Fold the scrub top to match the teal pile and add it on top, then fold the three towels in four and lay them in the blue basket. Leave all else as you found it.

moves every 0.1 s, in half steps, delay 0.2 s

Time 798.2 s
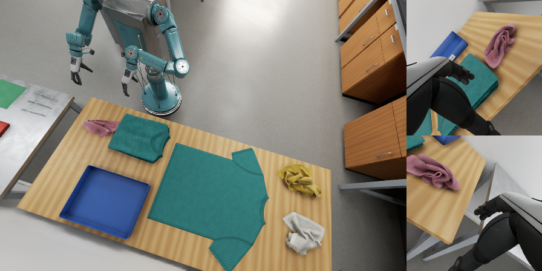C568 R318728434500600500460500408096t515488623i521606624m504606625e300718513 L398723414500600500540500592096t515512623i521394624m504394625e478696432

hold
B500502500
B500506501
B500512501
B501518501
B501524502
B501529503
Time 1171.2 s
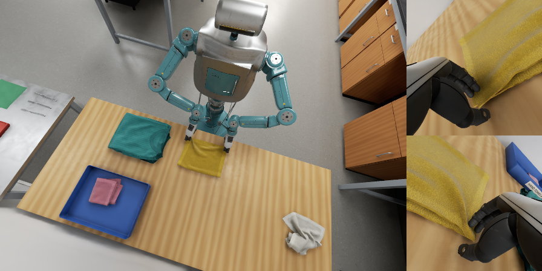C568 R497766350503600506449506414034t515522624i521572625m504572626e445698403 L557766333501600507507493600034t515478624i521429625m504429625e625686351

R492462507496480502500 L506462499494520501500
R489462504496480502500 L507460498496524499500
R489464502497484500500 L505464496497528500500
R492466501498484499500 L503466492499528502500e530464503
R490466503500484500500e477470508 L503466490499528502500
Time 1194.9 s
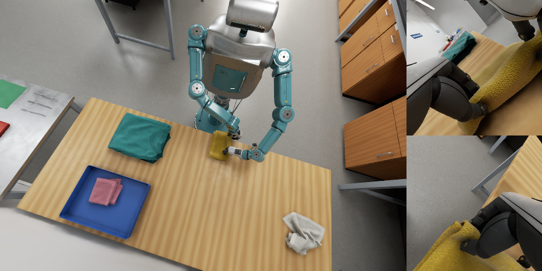C568 R568763351471595508592530474014t515529625i521557626m504558625e502690390 L559763320471595508592530474013t515470625i521442626m504442626e628697361

R503500500i500505500 L504498498498500499500
R503500500498500499500t500499500 L503500500500500497500
R504498498e498508503 L503500500
R501500498500500497500
hold
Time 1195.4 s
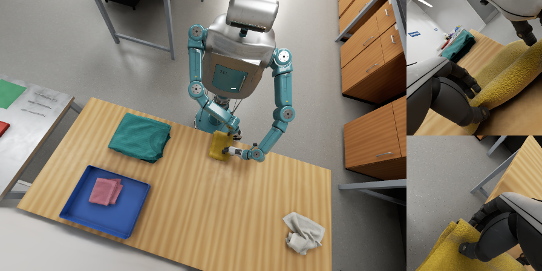C568 R569763351473596507592528474029t515525624i521569625m504569625e502693391 L560763320473596508592528474028t515475624i521431625m504432625e629696361

hold
hold
L500500500
hold
hold
L498500499
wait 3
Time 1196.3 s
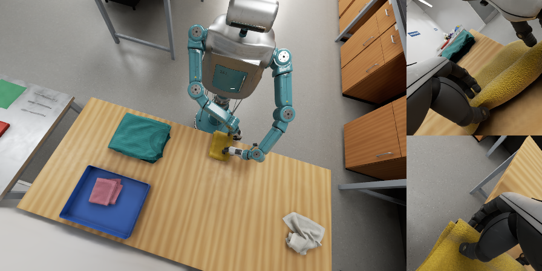C568 R569763351474596508593527474029t515525624i521568625m504569625e502694392 L560763320473596508592528474029t515475624i521431625m504432625e629696360

R506498499498500499500 L506500499498500496500
R512498497498500496500 L512500497
R522498494499500492500 L521498495498500493500
R525496493498500489500 L525494493497500490500
R525490493497500488500 L526490492497498488500
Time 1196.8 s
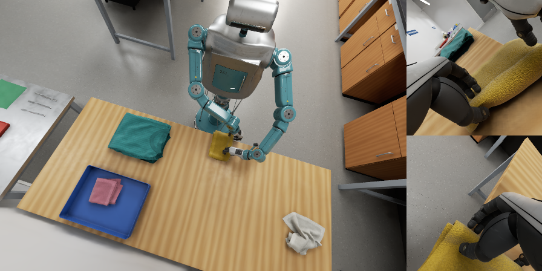C568 R571763350476597507593525473029t515525624i521568625m504569625e503694392 L562763319476597507593525474029t515475624i521431625m504432625e630695360

R519484494495502486500 L524486495496498485500
R512478497495504486500 L518478496497498488500
R506474499495504486500 L511472496499496492500
R503470500497504488500 L507468498498494493500
R500468500497506490500 L504468501498494493500
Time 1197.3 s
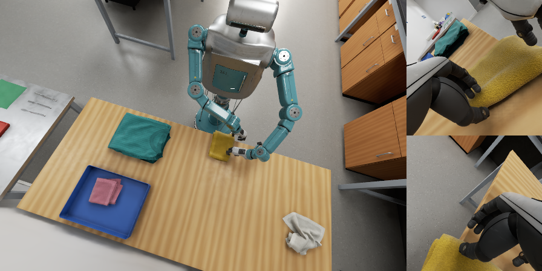C568 R576759349488599504595513471029t515525624i521568625m504569625e502695392 L568759317486599504596514475029t515475624i521431625m504431625e635691359

R497468500498510493500 L504468501499494494500
R493470500498512493500 L504470501500492497500e520472497
R489470502498512493500 L502470501501490498500
R484472501499512494500 L503470502501490498500
R483472502498512496500 L502472504500490497500
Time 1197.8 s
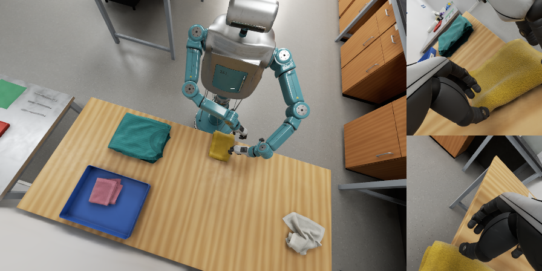C568 R576750348496600501593504463029t515525624i521568625m504569625e495694392 L569750317491600501598509481029t515475624i521431625m504431625e641684359

R482476504498512496500e470488500 L502476504500490497500
R483482502500508497500 L499480504501492498500
R486488502501506498500 L500486503
R494494501 L502494501500498500500
R497498500
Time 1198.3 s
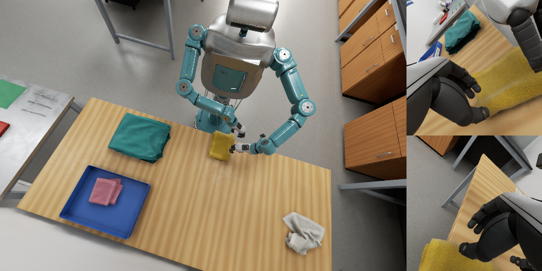C568 R572744349500600500589500454029t515525624i521568625m504569625e486692392 L570744318493600501599507490029t515475624i521431625m504431625e646678359

L500500500
R500500500
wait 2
B499502502
B493510507
B485520515
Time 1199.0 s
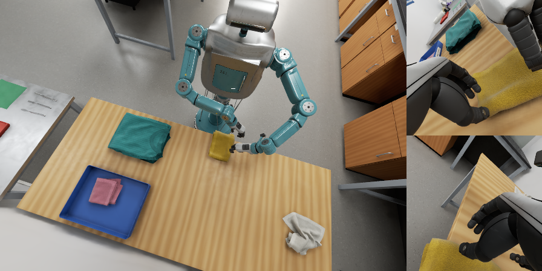C568 R571743349500600500589500453029t515525624i521568625m504569625e485692393 L570743318493600501599507490029t515475624i521431625m504431625e646678359

B478530523
B472538529
B468544533
B465548536
B463549537
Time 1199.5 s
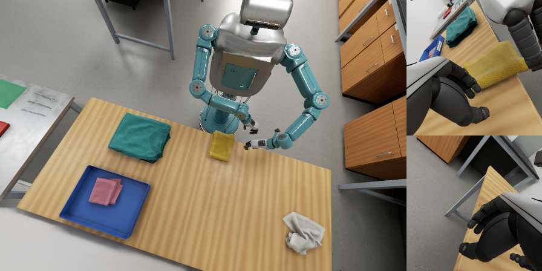C568 R597744357500600501592500461029t515525624i521568625m504569625e505692393 L599744326493600500600507498029t515475624i521431625m504431625e667678371

B464548537
B467544534
B471539530
B476532525
B483523518
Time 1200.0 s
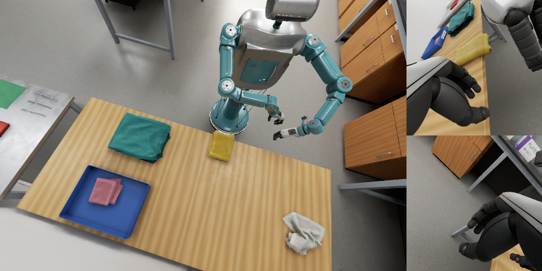C568 R642743376499600500597501474029t515525624i521568625m504569625e545692398 L647743345493600499599507512029t515475624i521431625m504431625e709678399

B491513510
hold
hold
hold
hold
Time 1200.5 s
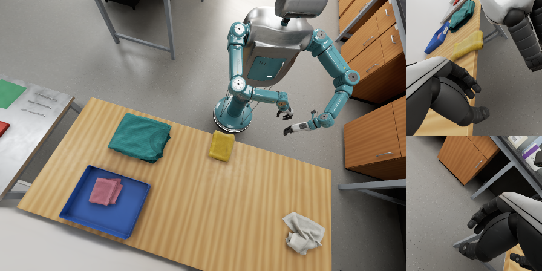C568 R655743383500600500598501479029t515525624i521568625m504569625e562692402 L662744353493600499598507517029t515475624i521431625m504431625e725678413

hold
hold
hold
R484500501497506498500t500495500i500505500m500505500 L510496507500496500500
R466500499496514495500t500490500i500510500m500510500 L522492514500492500500
R446502499494522491500t500485500i500515500m500515500 L532488521500488500500
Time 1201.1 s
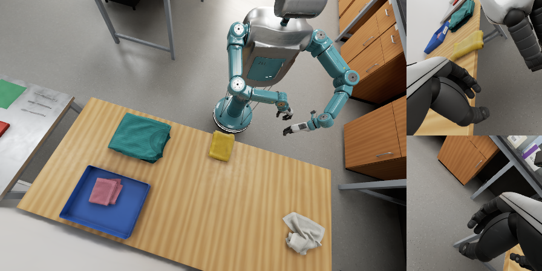C568 R655743383500600500598500479029t515525624i521568625m504569625e561692402 L662744353493600499598507517029t515475624i521431625m504431625e725678412

R431504499491528488500t500482500i500517500m500517500 L538486526500484500500
R426504500490532487500t500481500i500518500m500518500 L543486529499482502500
R427504501490532487500t500481500i500518500m500518500 L542486531499482502500
R430506500491532488500t501486500i500514500m500518500 L540486530502482501500
R430510500491532488500t501489498 L537486527502482501500
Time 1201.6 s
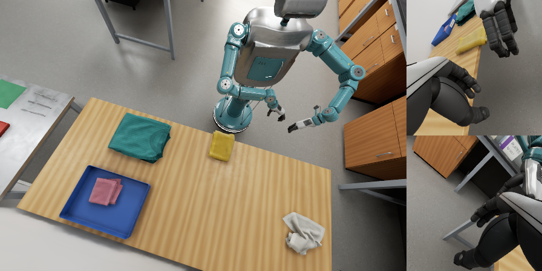C568 R640744383508599493590490458068t515505625i521589625m504589626e543698407 L671740358493600498595507529029t515475624i521431625m504431625e735675421

R431510499490532490500i500506499 L537488527500482500500
R433510500490532490500t500496499i500503499 L537486527500482500500
R436510500488532489500e448524556 L534486528500484500500
R436510500490530487500 L530486527500484500500
R437512501491530488500 L530488527500482500500
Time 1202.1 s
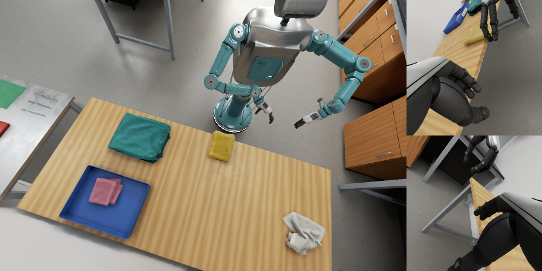C568 R622746382515597480572476435096t516488623i521604625m504606626e525707421 L681737366493600496589508545029t515475624i521431625m504431625e745671434

R440512500490532490500 L527490527500482500500
R442512501488532489500 L524490528502482501500
R442514501488532489500 L521488528500482503500
R443516500484530491500 L520488527499482502500
R444516501478526496500 L517490528497480500500
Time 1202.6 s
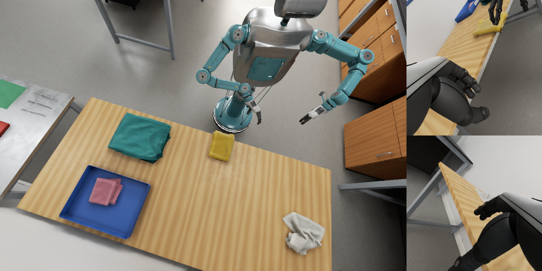C568 R605749382518592466547462420096t515488623i521605624m504607626e514713438 L689733374493600495580508559029t515475624i521431625m504431625e750668446

R446516502474524498500e487514555 L515490526497478500500
R449518502474524498500e493514550 L517490528499478502500
R450520500474524498500e500516550 L515488526498478503500
R452520501473524500500e505516546 L515490526498478503500
R452522504473524500500e509516539 L515492526499480502500
